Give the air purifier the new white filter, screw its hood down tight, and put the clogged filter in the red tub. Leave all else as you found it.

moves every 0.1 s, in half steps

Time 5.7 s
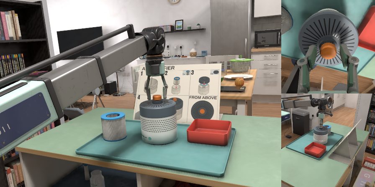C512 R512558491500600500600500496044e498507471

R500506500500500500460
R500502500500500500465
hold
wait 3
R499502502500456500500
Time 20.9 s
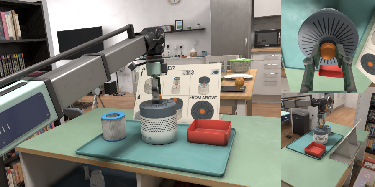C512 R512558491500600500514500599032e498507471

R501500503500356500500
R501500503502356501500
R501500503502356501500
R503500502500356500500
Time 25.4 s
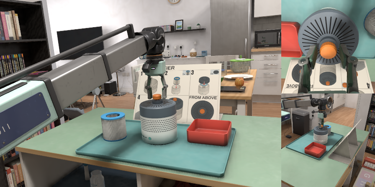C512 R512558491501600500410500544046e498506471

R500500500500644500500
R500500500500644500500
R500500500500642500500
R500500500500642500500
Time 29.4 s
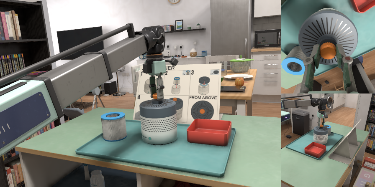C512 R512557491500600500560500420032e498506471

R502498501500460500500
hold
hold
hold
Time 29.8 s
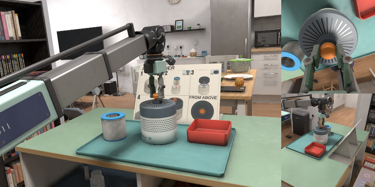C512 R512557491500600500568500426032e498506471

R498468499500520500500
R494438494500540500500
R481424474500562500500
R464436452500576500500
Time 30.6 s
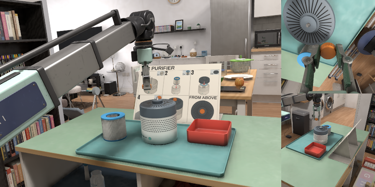C512 R501544476500600500496500400032e489495458

R457540440500596500500
R463552450500596500500
R467562458499596502500
R473568464499596502500
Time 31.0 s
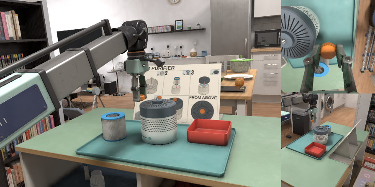C512 R495553468500600500443500418032e482502448

R479572470500596500500
R483576478500596500500
R486580481500596500500
R488584485500596500500
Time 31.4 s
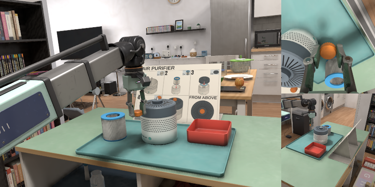C512 R492567464500600500408500461032e479514444

R490588486500596500500
R493592489500596500500
R494598491500596500500
R495602492500592500500
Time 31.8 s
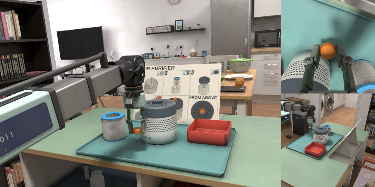C512 R491583462500600500401500517032e477527441

R498594496500578500500
R498578499500560500500
R500558500500542500500
R498542499500528500500
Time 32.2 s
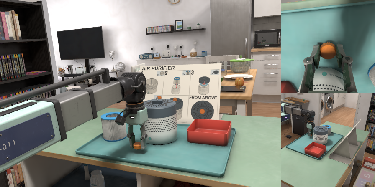C512 R491596462500600500413500549032e477539441

R500528500500516500500
R500518500500510500500
hold
R500504500
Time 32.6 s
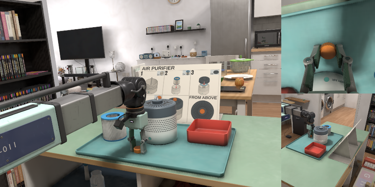C512 R490599462500600500416500555032e477543441

hold
hold
R500502500500500500518
hold
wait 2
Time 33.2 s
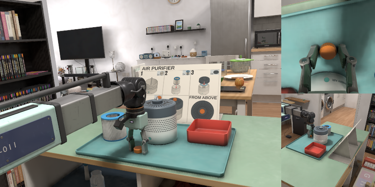C512 R490599462500600500416500555050e477543441

hold
hold
R500484500501500498507
R500454500
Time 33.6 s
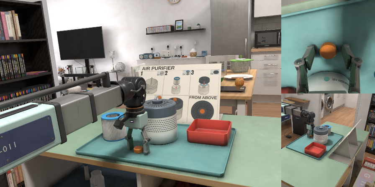C512 R491598462500600500416500555057e477543441

R501420503504500498500
R504394505508500495500
R509382513514500492500
R514378519516500489500
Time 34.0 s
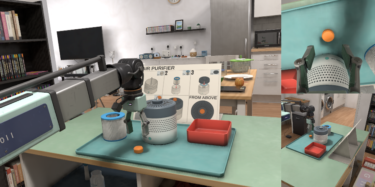C512 R491580463504600506416500555057e476529439

R521382530520500487500
R532388544521502485500
R542398557521502485500
R552412571521500485500
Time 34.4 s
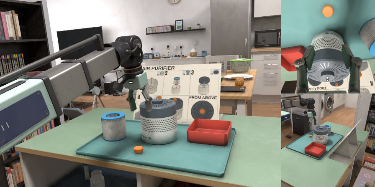C512 R497561471512598517417500555057e476513440

R562432582520500487500
R568452590519500488500
R565470588516500489500
R555486577513500491500
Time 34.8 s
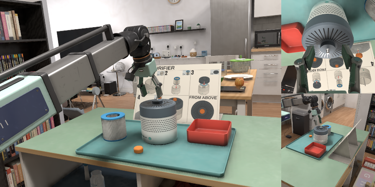C512 R508553485518594527417500555057e483506448

R540496553
R523500531
hold
hold
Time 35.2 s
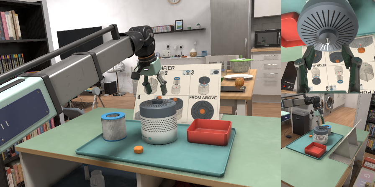C512 R512553491520594529417500555057e487506454

hold
hold
R499516497
R499534494
R499540494
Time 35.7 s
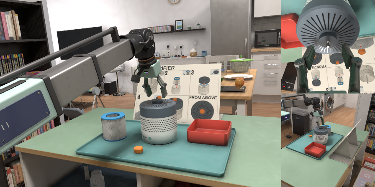C512 R511556490520594529417500555057e487508453

R498536496
R498524499
R500516500502500501460
R500510500502500501460
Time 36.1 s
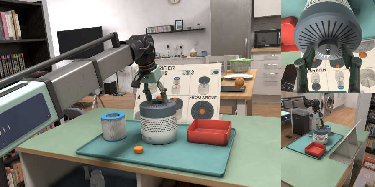C512 R511560490520593530417500555057e487513453

R500506500500500500460
R500504500500500500460
R500502500500500500490
R500502500500500500490
R500502500500500500490
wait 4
R500490500
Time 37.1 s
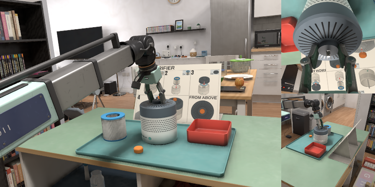C512 R511561490519593530417500555041e487513453

R500476500
R500452500
R500432500
R501408498500502500500
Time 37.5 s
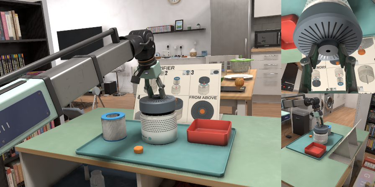C512 R511554490519593530417500555041e487508453

R504392490
R513394468500504500500
R523410441500506500500
R534446413500508500500
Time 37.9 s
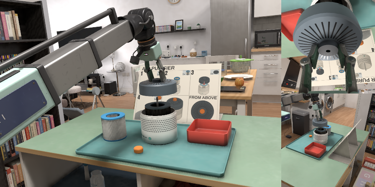C512 R513537485520593530418500557041e488493449

R538480394500508500500
R544514386501510498500
R542540389498510499500
R538564399498510499500
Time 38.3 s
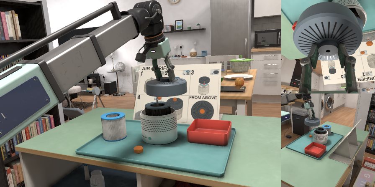C512 R520537467522593529421499561041e493493433

R534582413498512499500
R527598427500512500500
R521610440500512500500
R516620456500510500500
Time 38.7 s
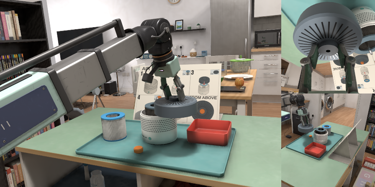C512 R525553454523593527425500566041e495507421

R511624467500510500500
R508626477500508500500
R505622484498508499500
R504604490
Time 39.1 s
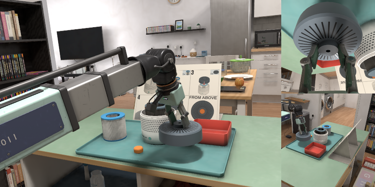C512 R527574449525593526429500570041e495526417

R500584496
R499558497500502500500
R498540499
R500526500
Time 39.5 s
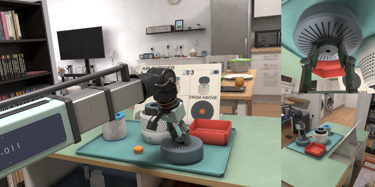C512 R527586449526593525430500571041e495536417

R500518500
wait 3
R500500500500500500500
hold
hold
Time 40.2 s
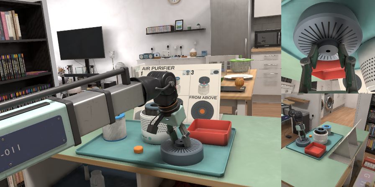C512 R527588449526593525430500571041e495537417

hold
R500500500500500500516
hold
hold
hold
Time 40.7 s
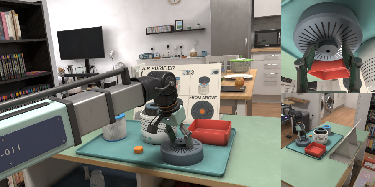C512 R527588448526593525430500571057e495537417

R500490500500500500476
R499466502500498500500
R498436503
R497408508500496500500
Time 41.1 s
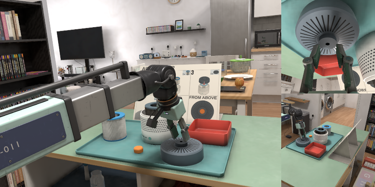C512 R527582449525593525429500571033e495533417

R496392514500494500500
R494386525500490500500
R493390538500490500500
R489400555500490500500
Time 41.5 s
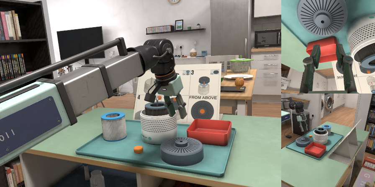C512 R526563453524593527426500567033e495517420

R484414570500490500500
R481434587500490500500
R476456601500490500500
R477480608500490500500
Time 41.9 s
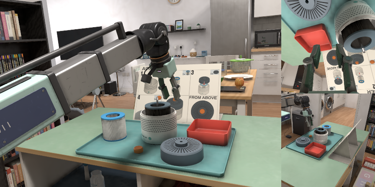C512 R523552468523593528422500563033e494506432

R478496607500490500500
R480508591
R485510569
R490508539
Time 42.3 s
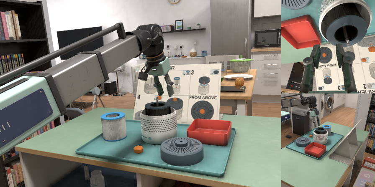C512 R519553483522593528420500560033e493506447

hold
hold
hold
R500528500
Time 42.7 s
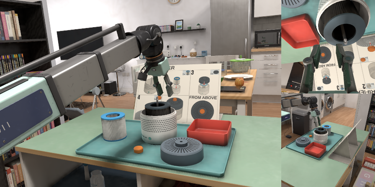C512 R519553484522593529420500560033e492506448

R500554500
R500568500
R500564500
R500548500
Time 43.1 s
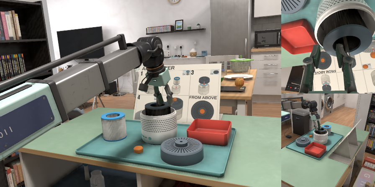C512 R519564484522593529420500560033e492515448

R500536500
R500524500
R500516500500498500467
R500512500
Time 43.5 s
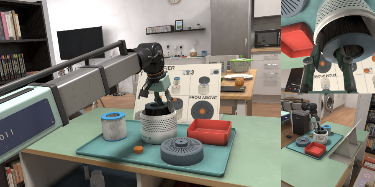C512 R519568484522593529420500559029e492519448

hold
hold
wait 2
R500492500
R500478500
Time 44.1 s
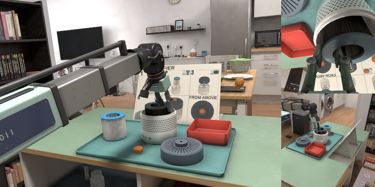C512 R519568484522593529419500559023e492519448

R500452500
R500430500
R500404500
R500384500
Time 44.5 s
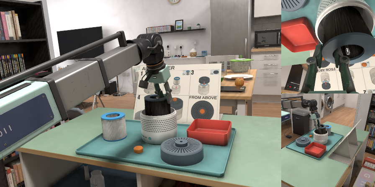C512 R519558484521593529419500559023e493510448

R500370500
R500366500500502500500
R506370499500504500500
R515384498500506500500
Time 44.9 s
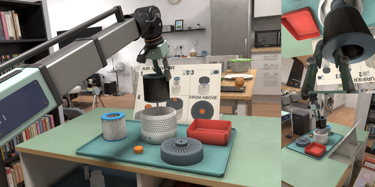C512 R519535484522593529420500560023e493491449

R545432493500508500500
R574484488500508500500
R596534483500510500500
R605562479502510501500
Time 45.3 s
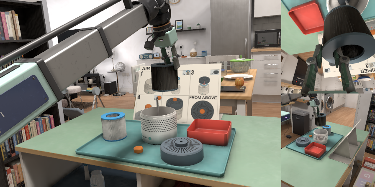C512 R530529482523593527423500564023e502485449

R607576480500512500500
R607578480500512500500
R607580480500512500500
R607580480500512500500
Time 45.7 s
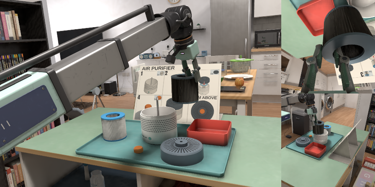C512 R548542479524593526427500569023e518496447

R604580481500510500500
R597580481500510500500
R571578485
R541572491501506498500
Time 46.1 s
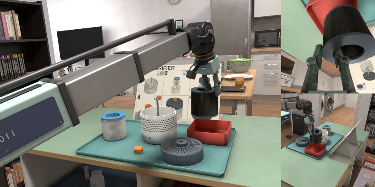C512 R565556476526594525431500573023e532508445

R517548496
R506524499
hold
hold
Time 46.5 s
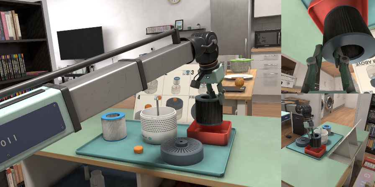C512 R567562476527593524432500574023e533514445

hold
hold
R499528502
R500558500
R500574500
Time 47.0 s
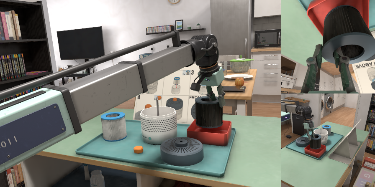C512 R567566476527593524432500574023e533517445

R498570499
R498554499
R498538499
R500524500
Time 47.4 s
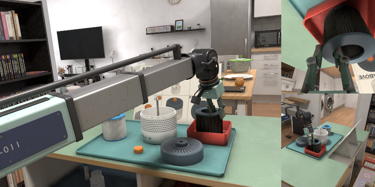C512 R567576476527593524432500574023e533526445

R500516500
R500510500
hold
hold
R500500500
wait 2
